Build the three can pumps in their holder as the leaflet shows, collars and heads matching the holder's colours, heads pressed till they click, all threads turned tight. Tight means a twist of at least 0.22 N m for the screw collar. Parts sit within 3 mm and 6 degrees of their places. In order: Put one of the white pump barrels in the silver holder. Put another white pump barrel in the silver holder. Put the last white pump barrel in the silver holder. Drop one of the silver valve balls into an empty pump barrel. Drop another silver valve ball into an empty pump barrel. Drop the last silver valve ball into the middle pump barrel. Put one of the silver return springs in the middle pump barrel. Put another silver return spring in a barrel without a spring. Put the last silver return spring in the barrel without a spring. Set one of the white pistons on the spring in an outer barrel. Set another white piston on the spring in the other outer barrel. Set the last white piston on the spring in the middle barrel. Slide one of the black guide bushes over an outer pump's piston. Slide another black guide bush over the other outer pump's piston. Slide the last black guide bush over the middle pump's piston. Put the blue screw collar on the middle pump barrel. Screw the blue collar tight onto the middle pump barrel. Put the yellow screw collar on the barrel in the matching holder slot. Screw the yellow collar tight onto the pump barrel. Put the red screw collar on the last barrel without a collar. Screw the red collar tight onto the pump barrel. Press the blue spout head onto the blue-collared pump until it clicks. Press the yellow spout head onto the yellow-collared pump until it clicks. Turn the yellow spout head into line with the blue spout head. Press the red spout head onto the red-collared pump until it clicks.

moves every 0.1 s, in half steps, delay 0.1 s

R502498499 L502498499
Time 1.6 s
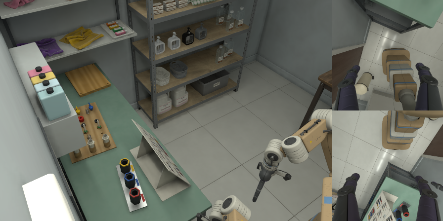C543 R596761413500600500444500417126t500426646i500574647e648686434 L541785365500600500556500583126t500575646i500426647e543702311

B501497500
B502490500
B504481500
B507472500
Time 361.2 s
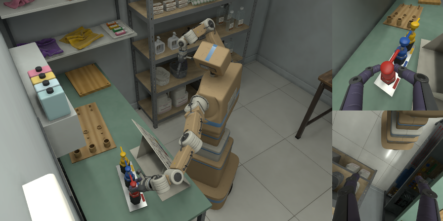C543 R525792674500600500453500412126t500426646i500574647e568722707 L453808446440567543559501581024t500520645i500479646e526763476

L500518503e486522498
L500520503e490516500
L500516503e494510499
L502512503
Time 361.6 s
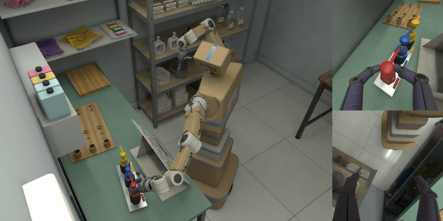C543 R525792674500600500453500412126t500426646i500574647e568722707 L453810447440567544559501581024t500520645i500479645e525765476

hold
hold
L500508503
L500502503
L501498502e496506498
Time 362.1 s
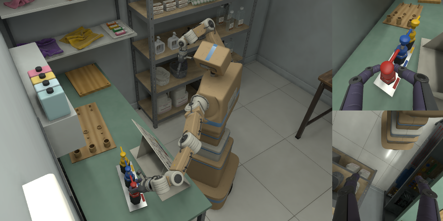C543 R526792674500600500453500412126t500426646i500574647e568722707 L454810447440567544559501581024t500520645i500479645e524766476

L502494503t500475489i500535482e496504501
Lt500491497i500513496e496504501
Lt500501500i500499500
Lt500503500i500497500
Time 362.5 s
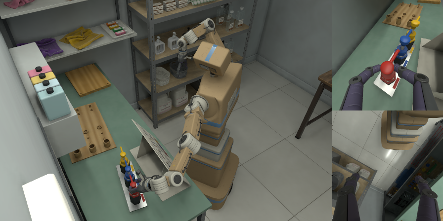C543 R525792673500600500453500412126t500426646i500574647e568722707 L453810447441568544559500580025t500520645i500479646e524766476

Lt500504500i500496500
Lt500506500i500495500
hold
Lt500503501
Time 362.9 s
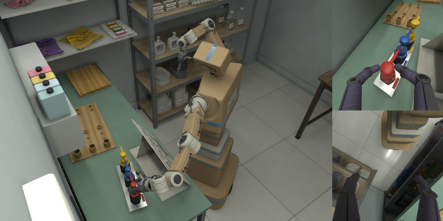C543 R525792673500600500453500412126t500426646i500574647e569722707 L453810447441568544559500580034t500525645i500474646e524766476

Li500499501
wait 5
L504496502t500501500
hold
L504496499
L503496500
hold
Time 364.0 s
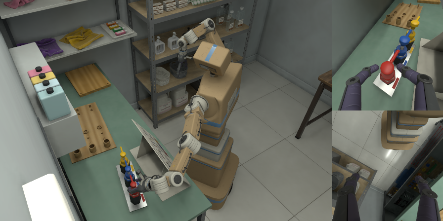C543 R525792674500600500453500412126t500426646i500574647e569722707 L453809447441568544559500580041t500529646i500471647e524766476

hold
L504488502
L504476502
L509454509498500501500
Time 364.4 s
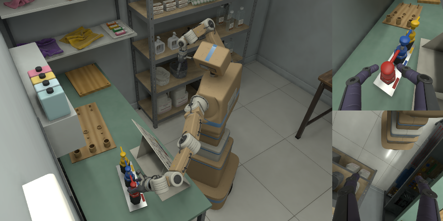C543 R525792674500600500453500412126t500426646i500574647e569722707 L453809447441568544559500580041t500529646i500471647e524766476

L516430518
L528416532t500511500i500489500
L538414547t500512500i500488500
L540420553
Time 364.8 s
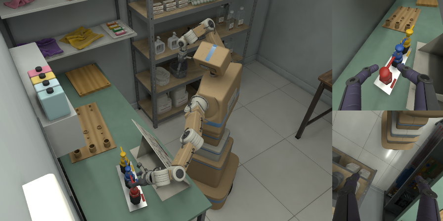C543 R525792673500600500453500412126t500426646i500574647e569722707 L455799449441568543559501580042t500530646i500471647e529757477

L536432548
L529448538
L520466525t500501500
L512480514i500499500
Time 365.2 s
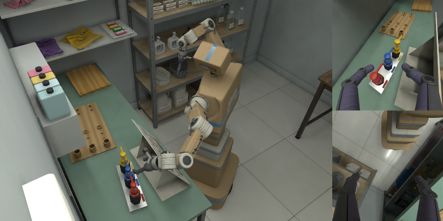C543 R526792674500600500453500412126t500426646i500574647e568722707 L463783459441568543559501581064t500541646i500460647e538742482

hold
hold
L504496502
hold
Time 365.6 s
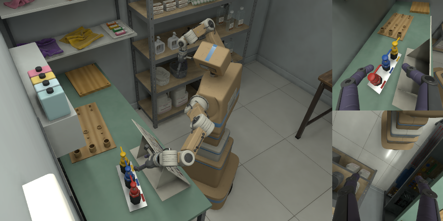C543 R525792673500600500453500412126t500426646i500574647e568722707 L464781461441568544559500580065t500542646i500459647e539740483

hold
hold
hold
hold
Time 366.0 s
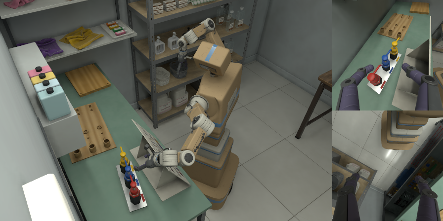C543 R525792674500600500453500412126t500426646i500574647e568722707 L464781461441568544560500580065t500542646i500459647e539740483

hold
hold
hold
hold
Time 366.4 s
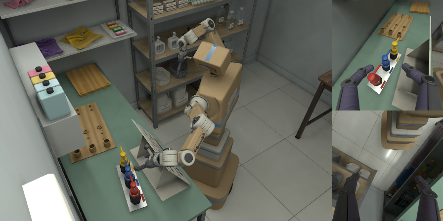C543 R525792674500600500453500412126t500426646i500574647e568722707 L464781461441568544560500580065t500542646i500459647e539740483

done
